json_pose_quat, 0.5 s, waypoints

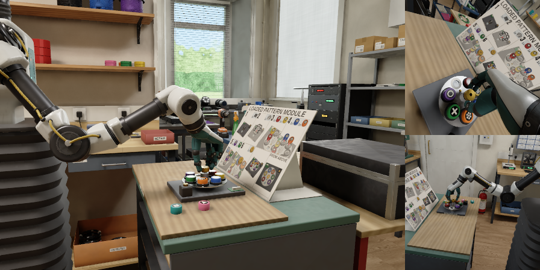R 568 -275 91, 0 -2 -100, 87 50 -1, 31, tips 15 24 124, 24 70 126, 6 70 125, -10 40 66, -22 39 59. Base. Camera 260 -1112 317, 33 93 -14, 94 -34 1
{"arm": {"position": [0.568, -0.275, 0.091], "rotation": [0.003, 0.499, 0.866, -0.007], "gripper": 0.031, "thumb": [0.015, 0.024, 0.124], "index": [0.024, 0.070, 0.126], "middle": [0.006, 0.070, 0.125], "ring": [-0.010, 0.040, 0.066], "little": [-0.022, 0.039, 0.059]}, "base": [0.000, 0.000, 0.000]}

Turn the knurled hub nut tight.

{"arm": {"position": [0.568, -0.274, 0.092], "rotation": [-0.001, 0.075, 0.997, 0.000], "gripper": 0.020, "thumb": [0.015, 0.028, 0.124], "index": [0.024, 0.063, 0.125], "middle": [0.007, 0.064, 0.125], "little": [-0.021, 0.039, 0.059]}, "base": [0.000, 0.000, -0.001]}
